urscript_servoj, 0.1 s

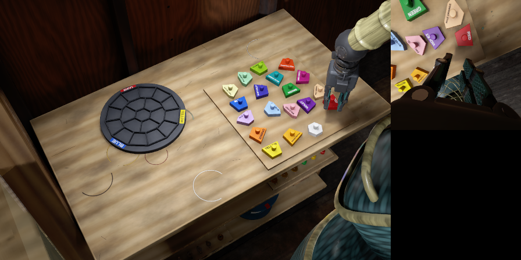R joints 165 23 -23 131 -31 -29 51, 483 -461 103, 0 -1 -100, -79 -61 1, 28. Torso joints 447. Base. Camera 37 391 1188, 47 -34 -81, -63 -78 -4
servoj([2.8767, 0.3934, -0.3968, 2.2948, -0.5394, -0.5017, 0.8964])
rq_move(191)
set_torso([0.447])
set_base([0.000, 0.000, 0.0000])

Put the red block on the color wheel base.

servoj([2.8613, 0.4171, -0.4072, 2.2495, -0.5379, -0.5203, 0.8771])
set_base([0.000, 0.000, -0.0001])
